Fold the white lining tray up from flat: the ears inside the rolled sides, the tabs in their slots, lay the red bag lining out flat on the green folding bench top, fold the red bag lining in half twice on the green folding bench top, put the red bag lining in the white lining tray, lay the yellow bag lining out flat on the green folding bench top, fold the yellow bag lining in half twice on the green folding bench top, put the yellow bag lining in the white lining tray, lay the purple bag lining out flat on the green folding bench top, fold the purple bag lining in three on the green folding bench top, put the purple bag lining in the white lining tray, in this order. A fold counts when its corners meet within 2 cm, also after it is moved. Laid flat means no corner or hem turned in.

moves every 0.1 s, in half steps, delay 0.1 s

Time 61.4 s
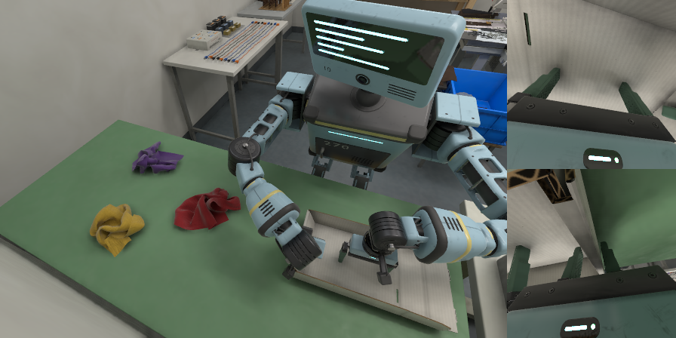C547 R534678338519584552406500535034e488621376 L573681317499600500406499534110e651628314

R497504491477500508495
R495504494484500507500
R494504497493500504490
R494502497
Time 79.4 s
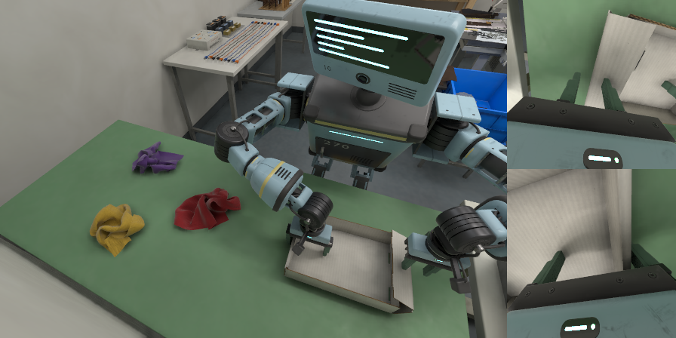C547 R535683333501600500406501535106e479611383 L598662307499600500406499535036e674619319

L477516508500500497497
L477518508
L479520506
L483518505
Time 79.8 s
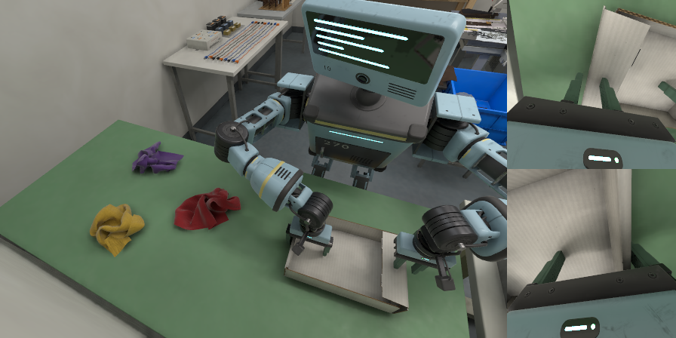C547 R535683333501600500406501535106e479611383 L593664309500600500406500535033e670620317

L484516504501502499497e485498495
L487514504
L489512503
L491512503504500499500
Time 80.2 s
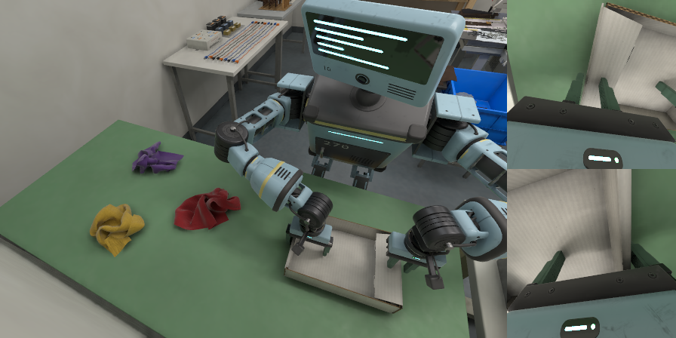C547 R535683333502600500406502535106e479611383 L590666310500600500407500535030e667620316

L494512503506500497500
L499516501510500496500
L501520501511500495500
L501520501511500495500
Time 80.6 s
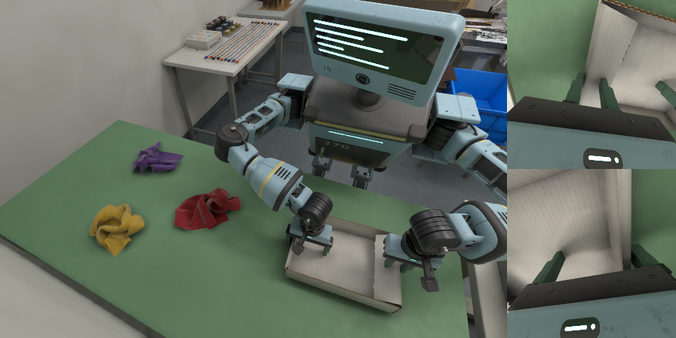C547 R535683333501600500406501535106e479611383 L590668311502600505406500535030e665621316

L501518501510500496500
hold
hold
L501506499501500499497
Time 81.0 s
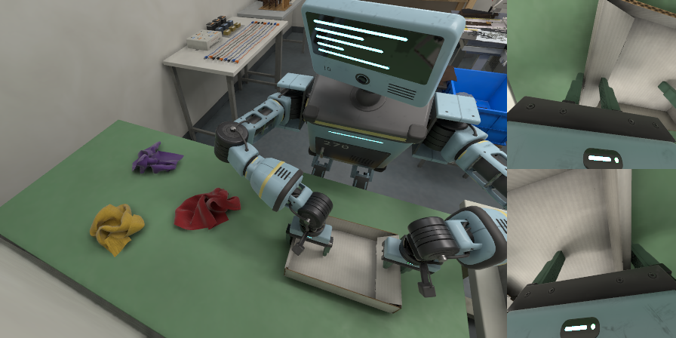C547 R535683333501600500406501535106e479611383 L590669311503600509406500535030e664622316

L501506499501500499496
hold
hold
hold
L501514501509500497500
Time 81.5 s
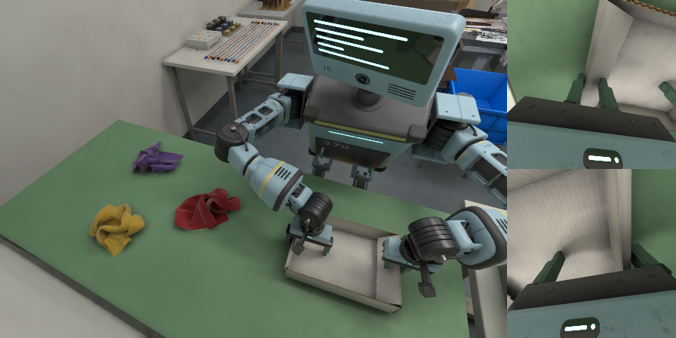C547 R535683333501600500406501535106e479611383 L590669311504599509406500535028e664622316

L501520504516500493500
L501528507524500491503
L501532507529500490504
L501534507529500490500
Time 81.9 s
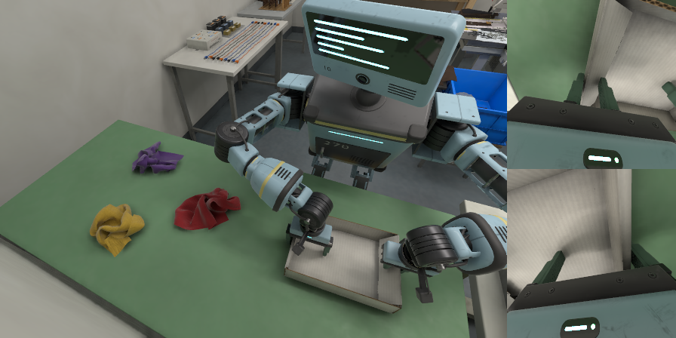C547 R535683333501600500406501535106e479611383 L590672312508597522406500535031e661625315

L504528504526500489496
L506522503520500492500
L506516500513500496490
L504510499506502497494
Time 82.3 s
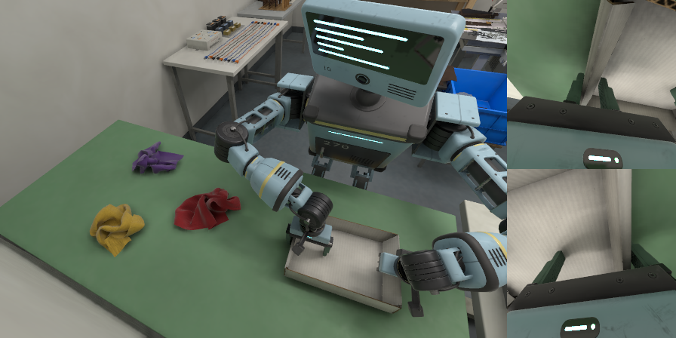C547 R535683333501600500406501535106e479611383 L591676313514592537406500535026e658628315

L504510499503502497491
L506508497
L509508497501500499490
L509506497501500499490
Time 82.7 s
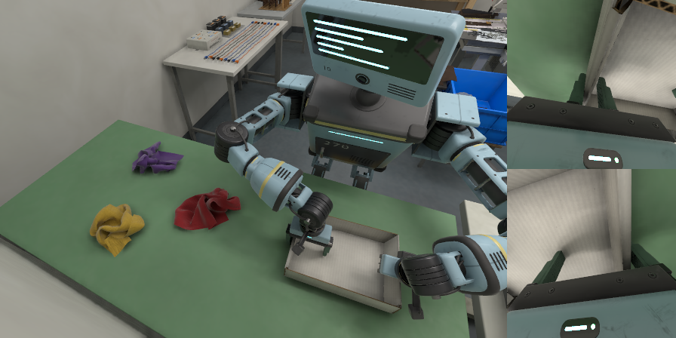C547 R535683333501600500406501535106e479611383 L592676313514591538406500535020e658628315

L509506497500500497490
L509506497500500497492
L507506496500500497492
L506506497500500497493
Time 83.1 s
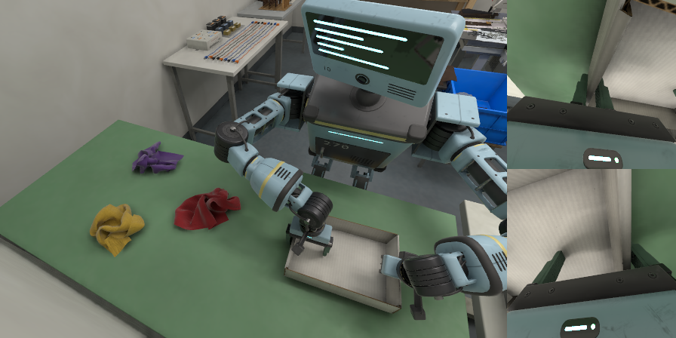C547 R535683333502600500406502535106e479611383 L592676312514592538406499535014e659628315

L506506497500500497493
L504506499500500497494
L504506499500500497494
hold
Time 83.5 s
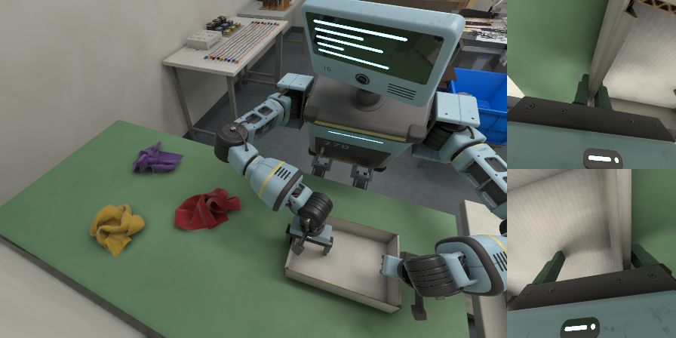C547 R535683333502600500406502535106e479611383 L593676312514592538406499535011e659628315

hold
hold
hold
hold
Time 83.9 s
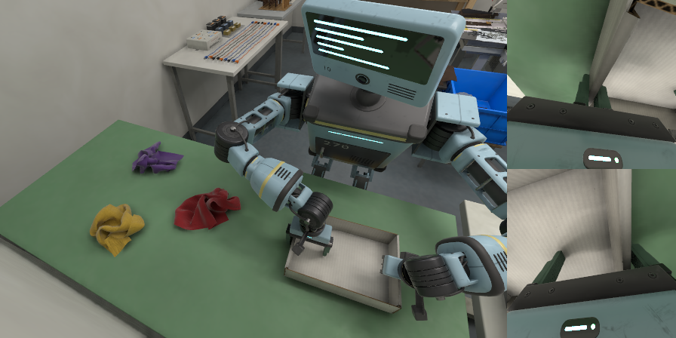C547 R535683333501600500406501535106e479611383 L593676312514592538406500535009e659628315

L503506500506502497507e496492498
L503508503511502495500e486488497
L504510504519502491500e480492497
L504514507523502489500e475498496
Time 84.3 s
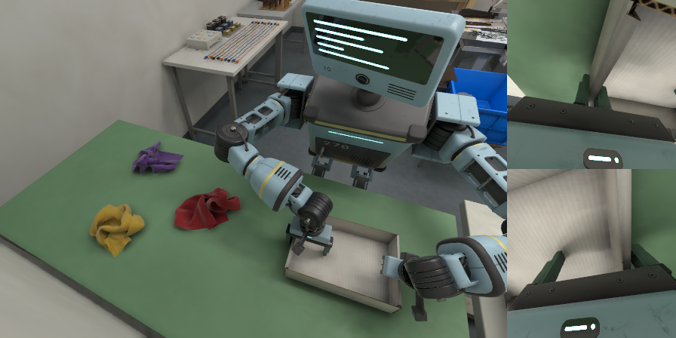C547 R535683333501600500406501535106e479611383 L593676312515590542406500535010e657626314

L504516507526500489500e472502496
L504518510527500488500e470502498
L504520510527502488500e469502499
L505520511529502490500e465502498
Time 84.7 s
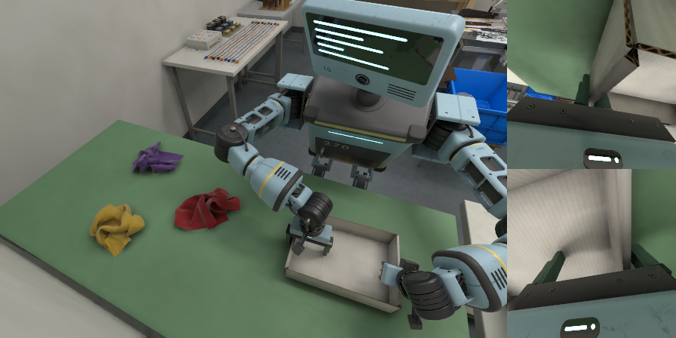C547 R535683333501600500406501535106e479612383 L593677313520581554406500535009e652624314

L505522511530502488500e462510497
L504524510532500487500e465518500
L504526510e470518501
Le472520499
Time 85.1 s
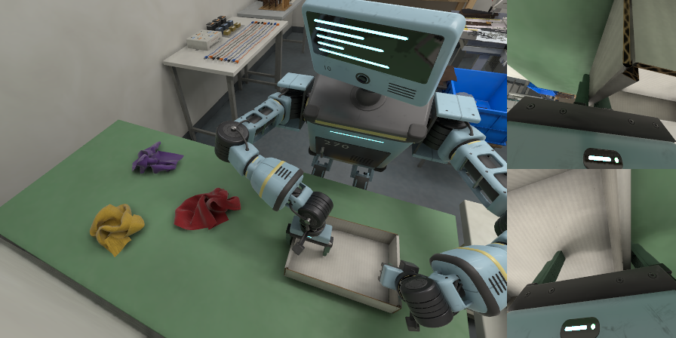C547 R535683333501600499407501536106e479611383 L593676313522578559406500535010e649622314

L504528507526500489500
hold
hold
L504526507519500491540
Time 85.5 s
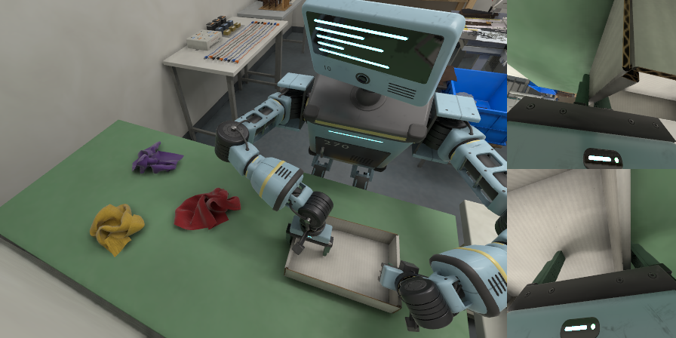C547 R535683333501600499407501536106e479612383 L593676313522577560406500535009e649621314

L503522506513500493500
L501516504500500500500
L500508500486502505500
L501494499474502508500e527474502
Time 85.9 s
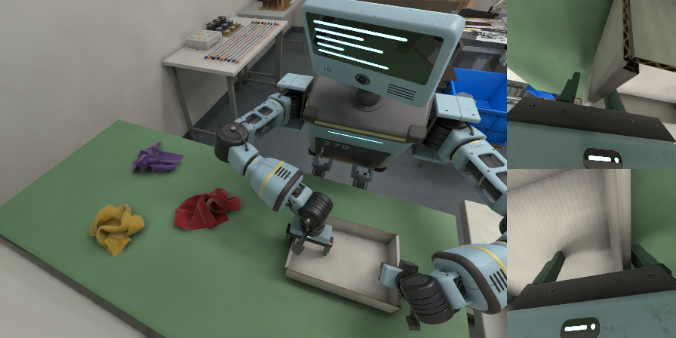C547 R535683333502600500407502536106e479612383 L593677313520582554406500535049e651620314

L499478493469500510500
L496458487461500514500
R498522504 L495444486456500517500
R505520509 L495434486454500518500e549446517
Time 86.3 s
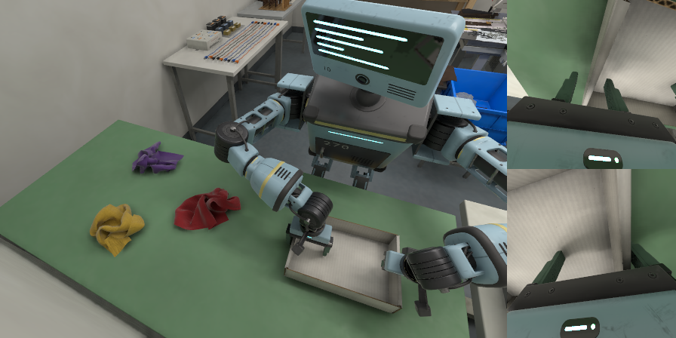C547 R535683333501600500407501536106e479612383 L592669311510596525406501535049e662611316

R518516516 L496430487458500517500e539446518
R544516530 L496418490468502513500
R565516543 L500414494481508507460
R578516550e545494469 L509428497493532504460
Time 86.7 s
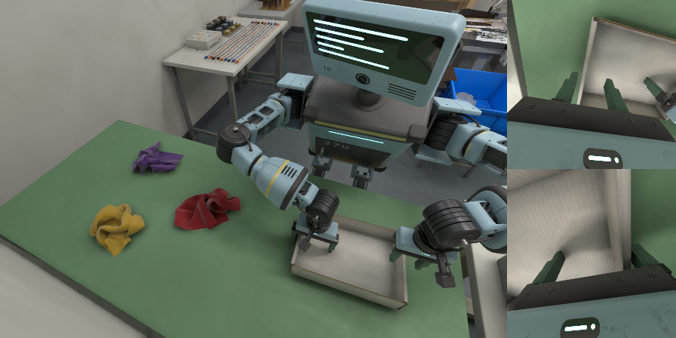C547 R544682337500600500407500536106e482611380 L592652310501600501407500537043e668601319

R581516553 L518454502499560501460e517488509
R582516555 L527478505500584500472e524498508
R583516553 L530492505501600499500e527510505
R583516553 L532502505503608500500e527518505
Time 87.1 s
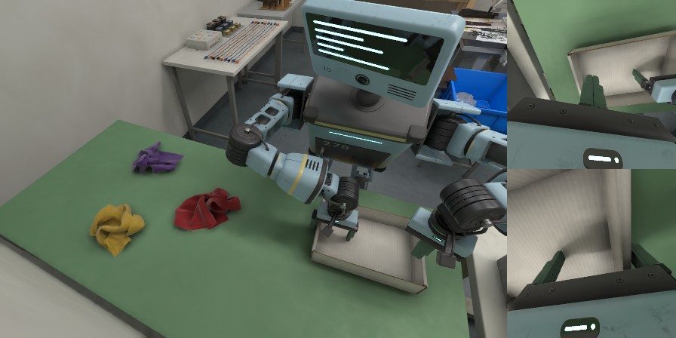C547 R559682346500600500407500536106e489608376 L596645310500600499435501576000e672599321

R581516553 L532500505503610500500e528516506
R568516546 L534498507501608499500e529514508
R551514537504496507500 L532500508500608500500e531514509
R523508525 L531500507501608501500e528514509
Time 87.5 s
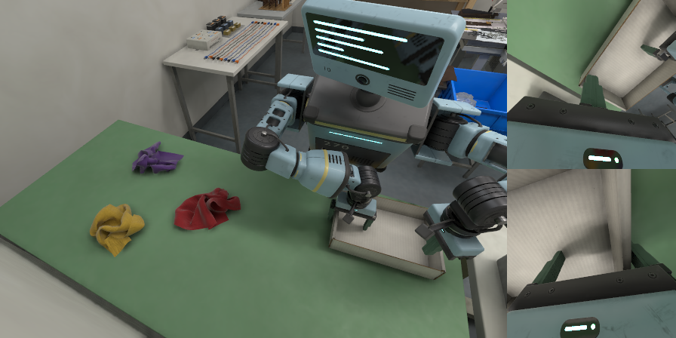C547 R575682356500600500407500536106e502608370 L604645312500600500519500598000e679603323

R502496514 L532500505503610500500e528516509
R493464507504498504500 L532500505501608499500e525516509
R493428504 L529500508500600500500e524512511
R496402504 L522498506500578500500
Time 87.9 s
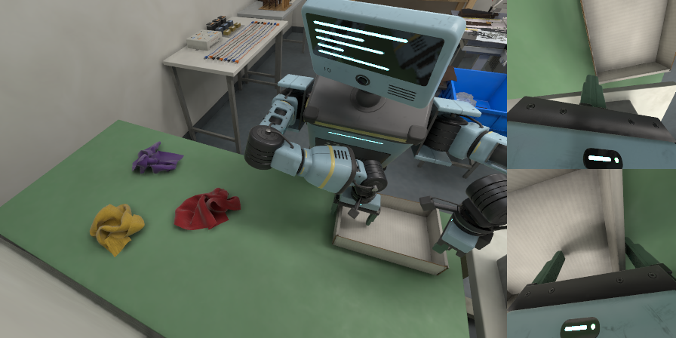C547 R575675357498600501406498535106e502603371 L611644313500600500583500556000e685607325

R499398501 L514500503500550500500
R499412499 L506500500500524500500
R500436500
R500468500
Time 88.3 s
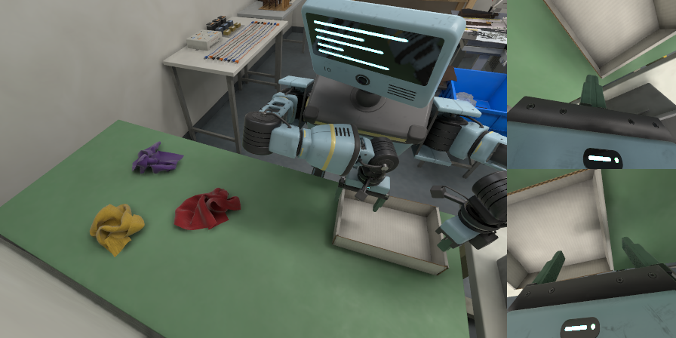C547 R575656357498600502406497535106e501594374 L612644314500600500593500535000e687607326

R500490500
hold
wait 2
L501500501
R500502500 L500498503
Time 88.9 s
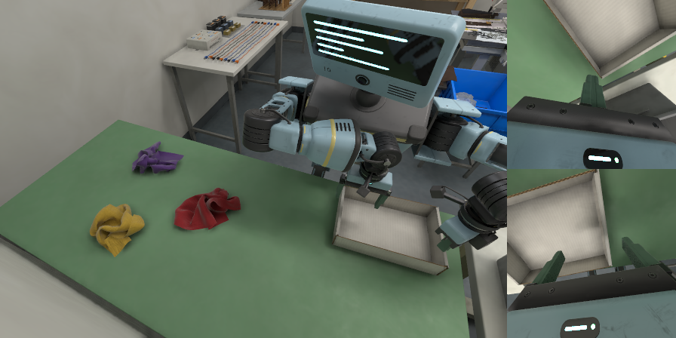C547 R575655357497600502406497535106e502594374 L612644314500600500593500536000e687607326

hold
R499502499
hold
hold
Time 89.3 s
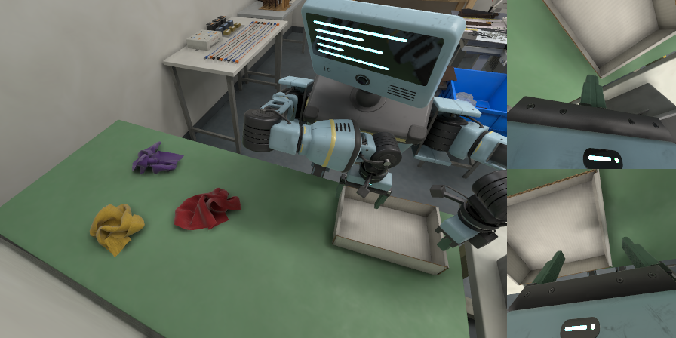C547 R575655357497600502406497535106e501594374 L612644314500600500593500536000e687607326

hold
B499498500
B498494500
B497489499
B495485499
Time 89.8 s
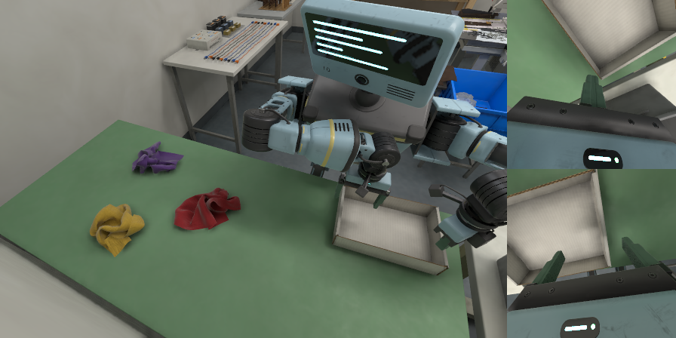C547 R573655359497600502406497535106e500594376 L611644316500600500593500536000e685607327

R499500501 L499500501 B493481499
B492477500
B492474499
B491471499
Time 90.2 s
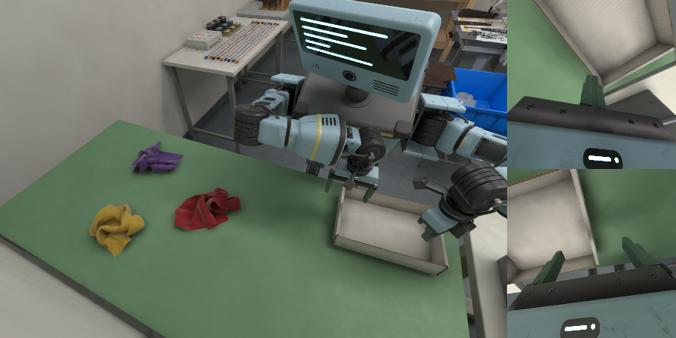C547 R565655366497600502406497535106e492594383 L603644322500600500593500536000e677607334

B489468499
B488466499
B488464499
B488463498
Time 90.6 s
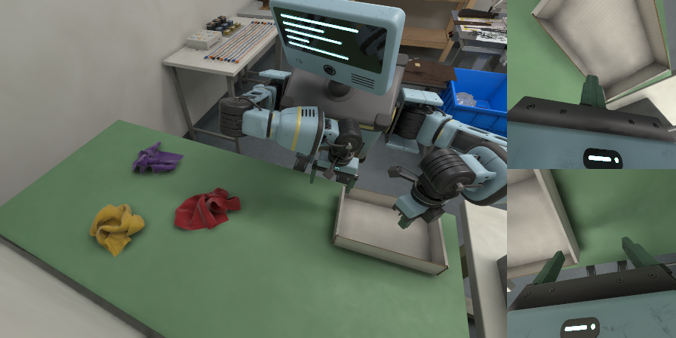C547 R554655376497600502407497536106e481594393 L591644333500600500594500535000e666607344

B487462498
B487462499
B487462499
B487462499
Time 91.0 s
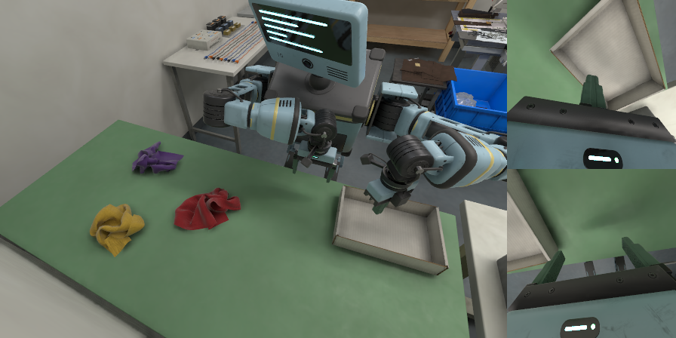C547 R541655388497600502407497536106e468594405 L578644344500600500594500535000e652607355

B488463498
B488465498
B489468499
B490470499
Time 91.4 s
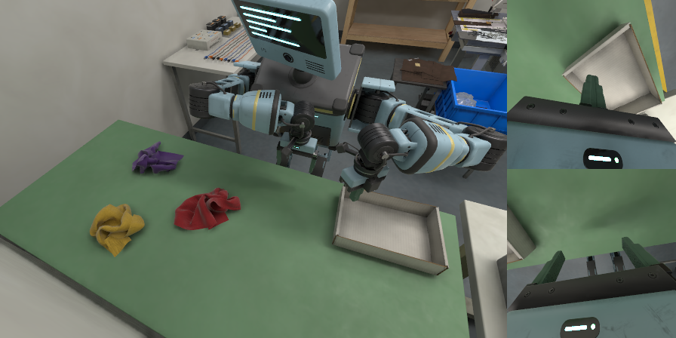C547 R528655399498600502407497536106e455594417 L565644355500600500594500534000e640607366

B491473499
B492476499
B493480500
B494483500
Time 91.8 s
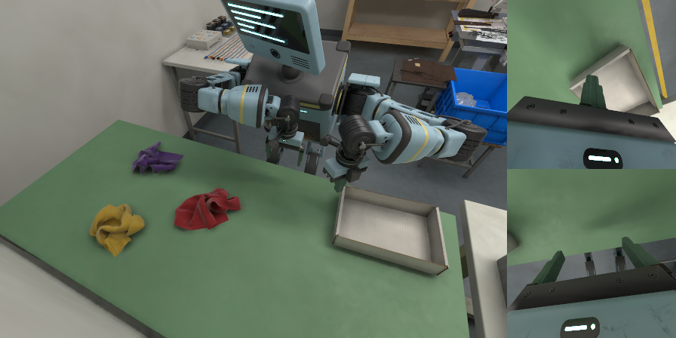C547 R520655407498600502407497537106e447594425 L557644363500600500594500534000e632607373

B496488499
B498492499
hold
hold
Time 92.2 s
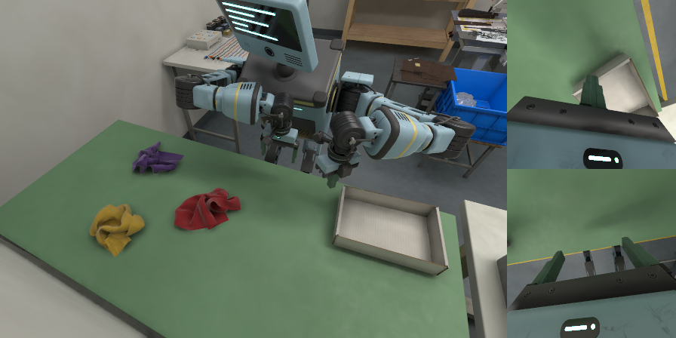C547 R517655409498600502407497537106e444594427 L554644365500600500594500534000e629607375

hold
hold
hold
R492500494497498500460 L482502498503506503500
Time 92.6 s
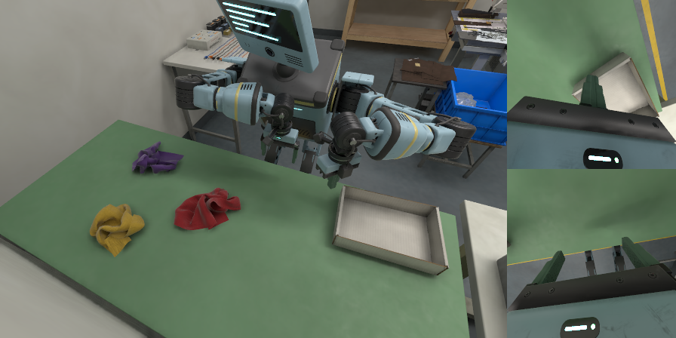C547 R517655409498600502407497537106e444594427 L554644365500600500594500534000e629607375

R482502484492496500460 L460506496504512507500
R468506472484492498460 L432514495507520513500
R459506465482490498460 L408518493509526519500
R453508459479488498460 L394520493509532521500e436512473
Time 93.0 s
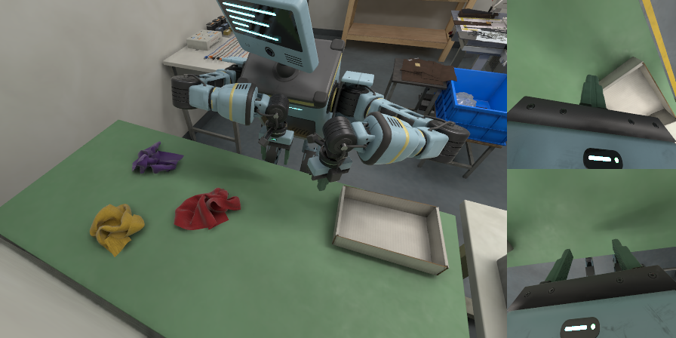C547 R511656404499600492405501532059e438595430 L541647364492600505598507521000e620609371

R450510456477488499460 L390522491508534523500
R450512456477488499460 L387524491506532524500
R450512456477488499470 L388526493506532527500
R450514456476488501500e458510526 L390528491506532527500e428530482
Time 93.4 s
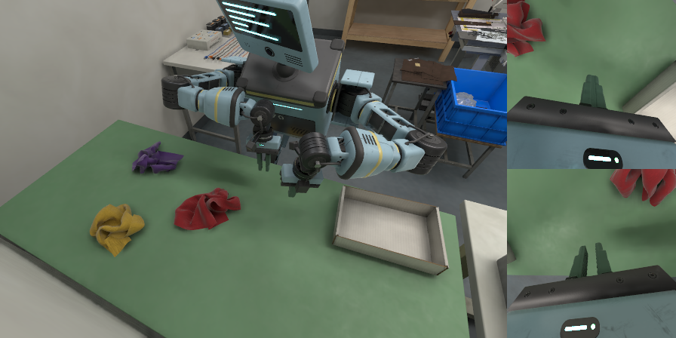C547 R502658395501597478403506524009e431597433 L520651363479597514598521501000e609612367

R452516458476488501500e461510526 L390528491503532527500e427530487
R450518456476490501500 L390530491502530528500e424534492
R450520456477490502500 L390532491501530530500e422538496
R450522456476490504500 L390534491501530530500
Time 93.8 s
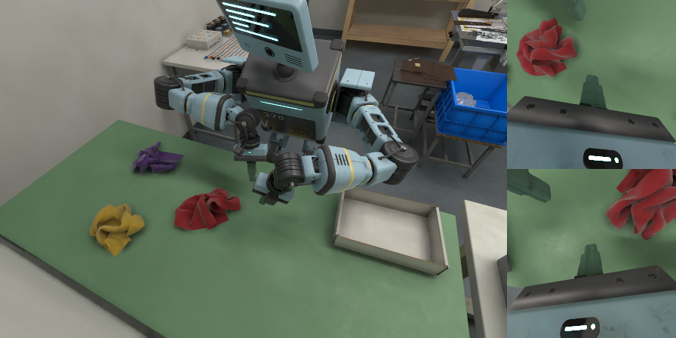C547 R492662386503592461401509514000e422600439 L496657361465591523589540480000e593619364

R450522456476488504500 L390536491498528530500
R453522459476490504500 L394534490498526530500
R456522462479492504500 L403534493496524528500
R468518472484492504500 L425526494497518523500
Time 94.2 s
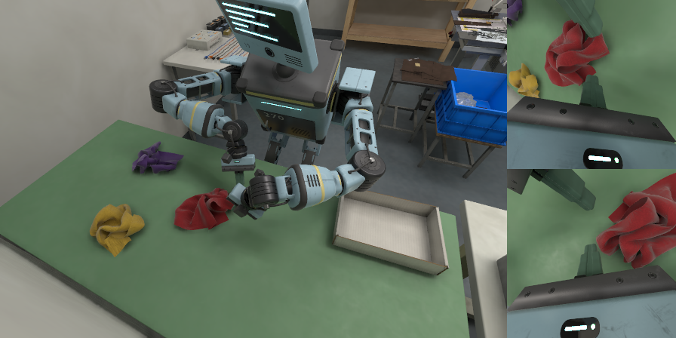C547 R480667376505583445400508504000e413608446 L471665359451581533570559461000e571631367

R478510482490496501500 L451518494498512516500e457512513
R490504493494498500500 L475508496
hold
L500500500499500501500
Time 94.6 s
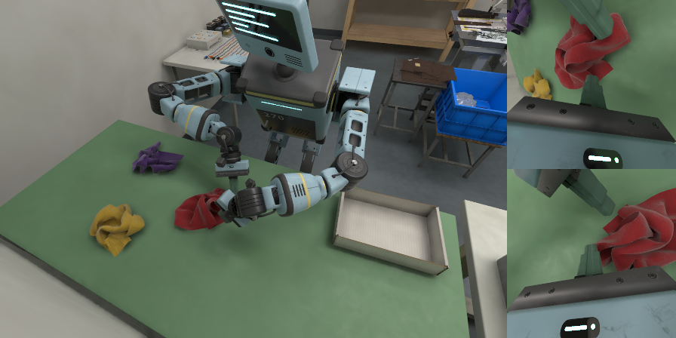C547 R478669374506580440400508501000e411610447 L464667359447577535564563456000e564632368

hold
hold
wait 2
R501498499
hold
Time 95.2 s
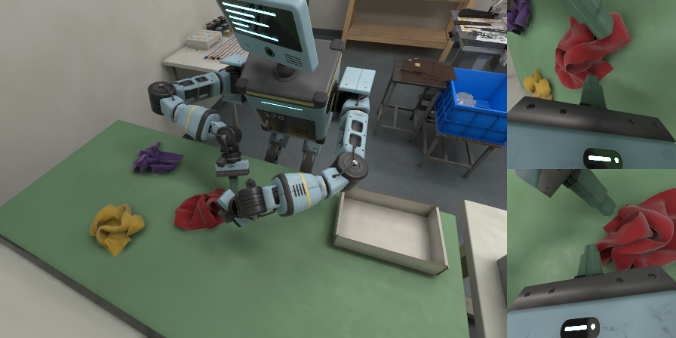C547 R478668374506580441400508501000e411610447 L464667358447577535564563456000e565633368

hold
hold
R499512499 L499514499501498501500
R496526496e499512499 L497528500503496503500
R492542494e502520496 L490540504504496502500
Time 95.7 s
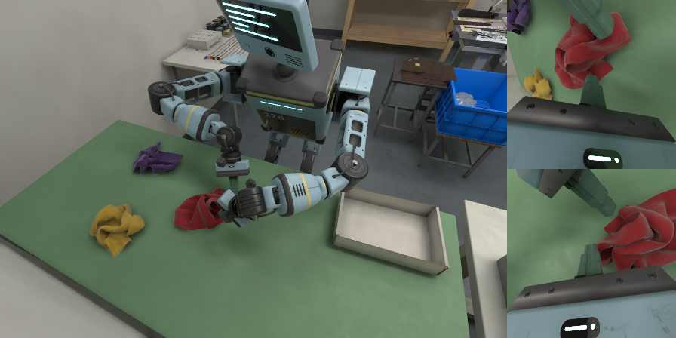C547 R478670373506580441400508501000e411611447 L464669358446577534564564457000e565635368

R492548494e502524496 L481542509504496502500
R493544496 L473538515
R497534497 L470530518
R499522499 L474524516
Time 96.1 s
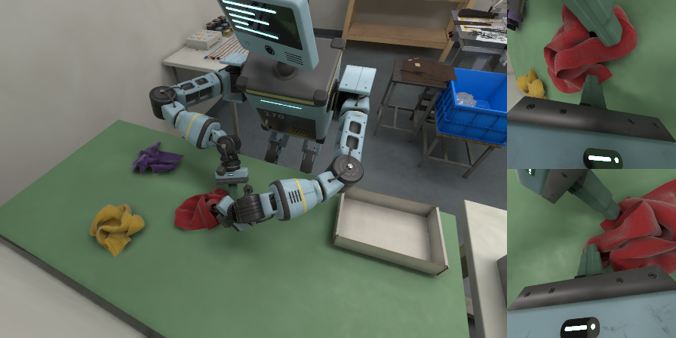C547 R476679372506580441400508501000e411616446 L459677360444575535564566460000e561638371

R499508499 L483518508
L499512501
R500502500 L513510496499498499500
L536510488497494494500
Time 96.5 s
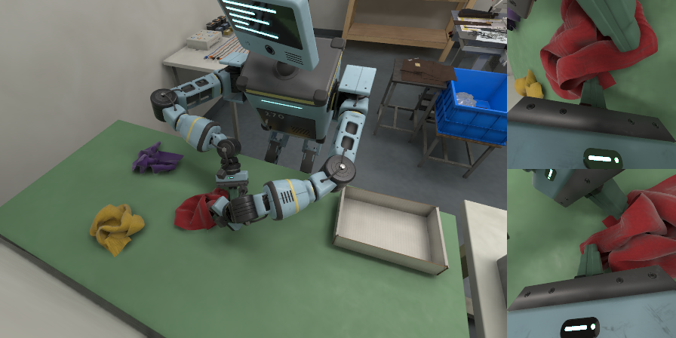C547 R476681372506580440400508501000e411617446 L457680362444575535564566460000e560639372

L557510479496492490500
L573510475495486489500
R500498500 L581510475493480487500
R500490506 L588510477493472481500e588480477
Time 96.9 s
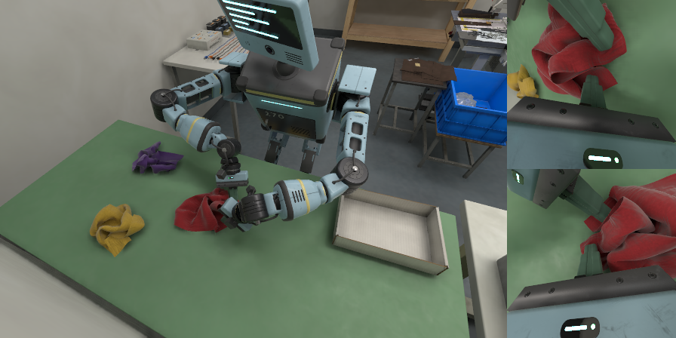C547 R476681372506580441400508501000e411617446 L468680358445579528570561464000e574639368

R500474511 L590510479494464479500e584470481
R499448523e492462515 L595510484494456476500e581468487
R496424534501494504500 L598510490495450474500e577466494
R477430549509474519500 L596510503497446473500
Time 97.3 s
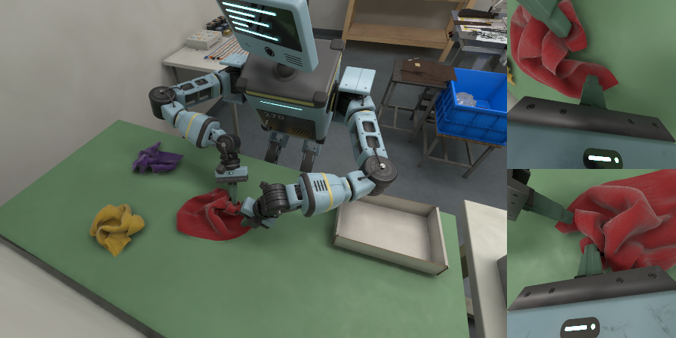C547 R476673376506580441400508500000e409610450 L487680355452587509585549483000e591632365

R459442555517452533500 L592510513499444473500
R447458558523438539500e480434560 L580510524502450476500
R443468554523432539500e483446560 L568508529503458480500
R440472553524428537500 L557508529503466486500
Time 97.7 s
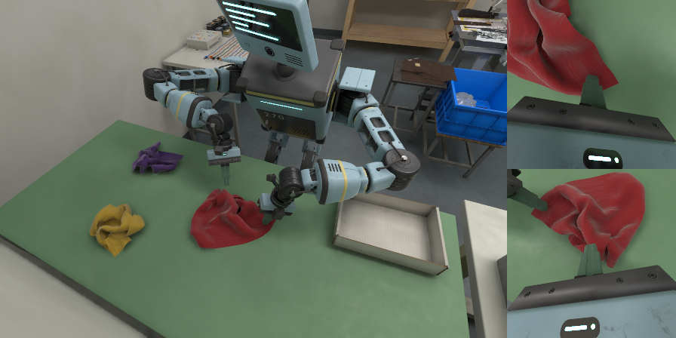C547 R468662386505587450405489471000e405599459 L503680357464593495592536513000e600628365

R440474553524428535500 L540508522502476490500
R440472553523428530500 L529508516503484492500
R440472553523424528500e475524543 L518508510
R438472556526420525500e473542536
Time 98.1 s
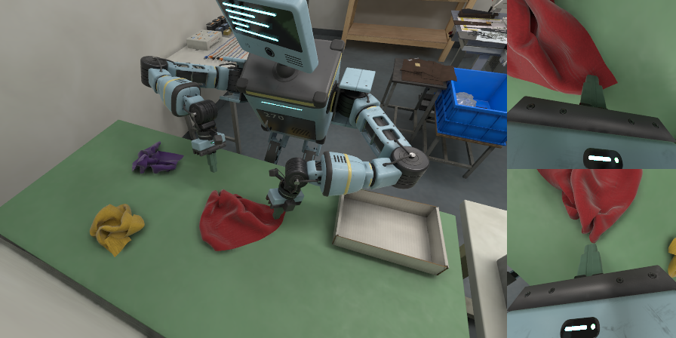C547 R454655399504595469443477421000e400597473 L512681362473596491590529532000e604626366

R435472559528416523500e478540532
R433470558528414518500
R436472555526416513500
R445476549522428509500
